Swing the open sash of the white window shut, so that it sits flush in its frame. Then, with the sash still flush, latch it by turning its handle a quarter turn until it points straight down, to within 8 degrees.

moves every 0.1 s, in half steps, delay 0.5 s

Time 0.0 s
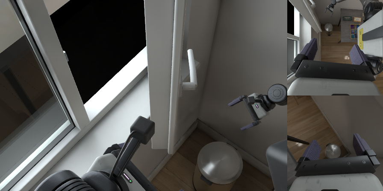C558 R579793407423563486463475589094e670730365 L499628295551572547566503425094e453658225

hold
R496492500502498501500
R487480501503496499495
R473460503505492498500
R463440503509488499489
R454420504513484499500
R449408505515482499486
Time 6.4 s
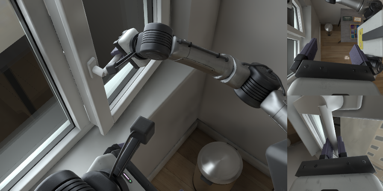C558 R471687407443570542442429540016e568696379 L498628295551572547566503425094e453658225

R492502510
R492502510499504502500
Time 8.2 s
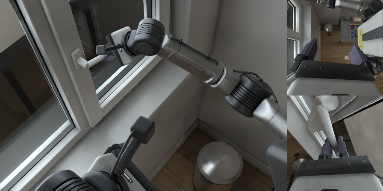C558 R463695410424562520467437570019e566706376 L499628296551572547566503425094e453657225

R464530476461504526500
R463526474461504526500
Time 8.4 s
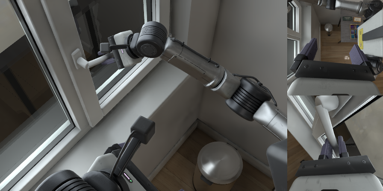C558 R462697408418556514473442577019e566711376 L499628296551572547566503425094e453657225

R461524473459504525500
R460520470459502525500
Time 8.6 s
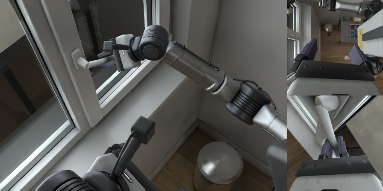C558 R461699407414549508478448583019e567716375 L499628296551572547566503425094e453658225

R458516470459502525500
R458512470459502525500
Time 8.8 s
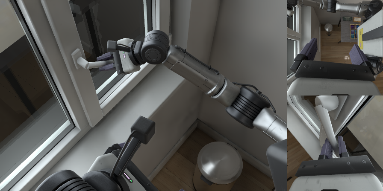C558 R459701405409541503483456588019e567720373 L499628296551572547566503425094e453658225

R458508470459502525500
R456504469459500523500
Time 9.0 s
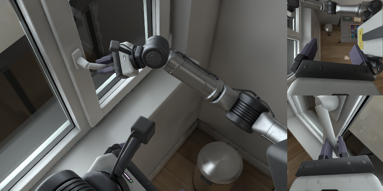C558 R458703403406533499487464592019e567725371 L499628296551572547566503425094e453658225

R456500469459500523500
R458498470462500522500
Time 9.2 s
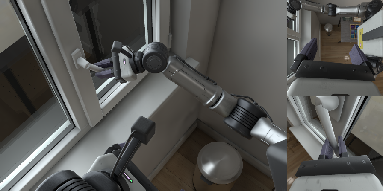C558 R456704401403524496489473596019e566729368 L499629295551572547566503425094e453658225

R462496475468500518500
R465494479474500512500
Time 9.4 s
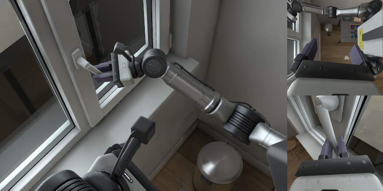C558 R454705399401514494492483598019e564732364 L499629295551572547566503425094e453658225

R469494484481500506500
hold
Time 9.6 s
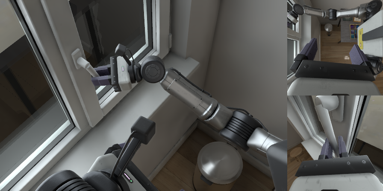C558 R452706397400504492492493599019e562735361 L499629295551572547566503425094e453657225

hold
R486498497494498500510
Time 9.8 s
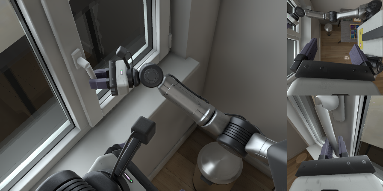C558 R450706395400495493493502600019e560737357 L499629295551572547566503425094e453657225

R495500502498500499514
R495500502498502499500
